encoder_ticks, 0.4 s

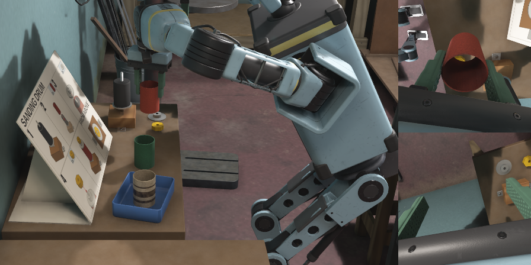R joints 154 39 -88 109 -56 103 -105, 401 -160 284, 0 0 -100, 0 100 0, 110. L joints 148 32 -106 102 -66 85 142, 484 131 164, -1 0 -100, 97 -25 -1, 53. Torso joints 370. Camera 365 1787 929, -1 -88 -47, -100 -1 4
3804,2494,1046,3292,1409,3216,848,110,3736,2408,843,3211,1298,3015,3661,53,370

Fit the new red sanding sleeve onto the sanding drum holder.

3803,2494,1046,3292,1409,3216,848,110,3738,2228,886,2941,1345,3097,3594,49,370
